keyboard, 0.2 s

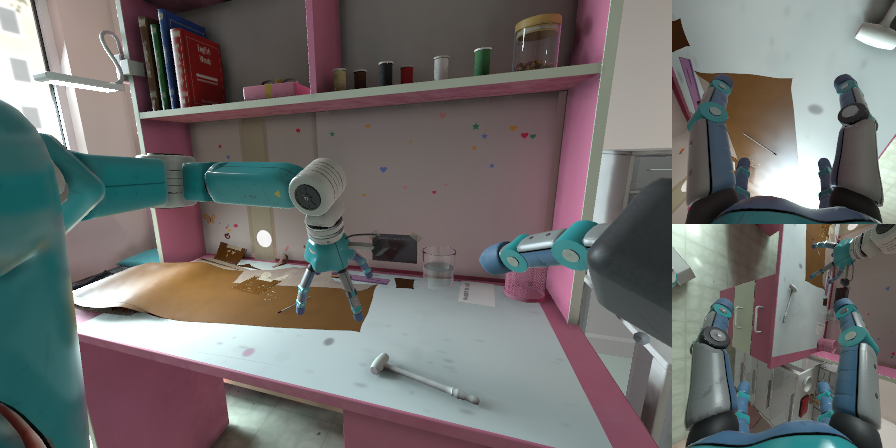R 128 105 125, -10 66 75, 79 -40 46, 126, tips 0 -73 123, 72 0 123, 0 72 123, -72 0 123. L -10 252 551, 9 94 34, 50 25 -83, 126, tips 0 72 123, 73 0 123, 0 -73 123, -73 0 123. Camera 345, -1 22 97, 100 4 0

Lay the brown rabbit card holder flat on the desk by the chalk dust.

L> a29 r1 w36 q4
